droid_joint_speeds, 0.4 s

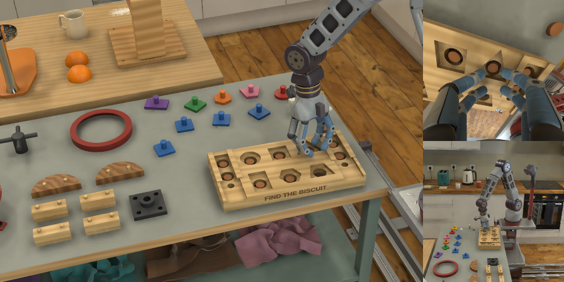R joints 52 18 128 5 43 108, 535 -283 55, -5 17 -98, -96 -28 0, 25, tips 18 -20 147, 18 20 147, -18 20 146, -18 -20 147. Torso joints 383. Base. Camera 1068 931 1126, -17 -76 -62, -97 26 -5

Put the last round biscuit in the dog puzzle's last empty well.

[0.16, -0.06, -0.06, -0.01, 0.11, 0.02, 0.70, 0.000, -0.014, 0.000, 0.000, 0.014, 0.000, 0.000, 0.015, 0.001, 0.000, -0.013, 0.000, 0.000, 0.000, 0.000, 0.000]
